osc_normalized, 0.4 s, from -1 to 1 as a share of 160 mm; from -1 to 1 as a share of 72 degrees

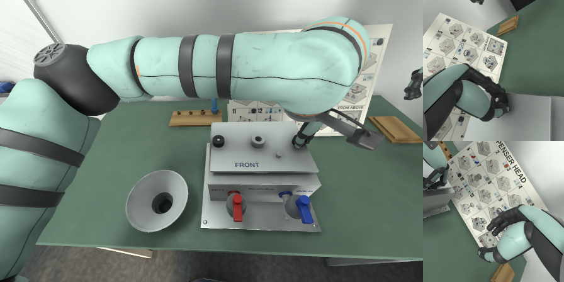R 530 -310 220, 0 0 -100, 91 42 0, 31, tips 13 17 104, 20 61 105, 6 61 105. L 504 -134 134, -1 0 -100, -80 60 0, 18, tips 16 -20 104, 23 -48 107, 8 -54 106. Base. Camera 261 11 386, 65 14 -75, 15 -99 -6

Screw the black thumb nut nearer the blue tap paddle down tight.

[0.000, 0.000, 0.000, 0.000, 0.000, 0.000, 0.23, 0.000, 0.000, 0.000, 0.000, 0.000, 0.000, 0.000, 0.000, 0.000, 0.000, -0.003, 0.002, 0.004, -0.001, 0.463, 0.85, -0.007, -0.066, -0.012, -0.023, 0.071, -0.022, -0.022, 0.032, -0.014, 0.000, 0.000, -0.001]
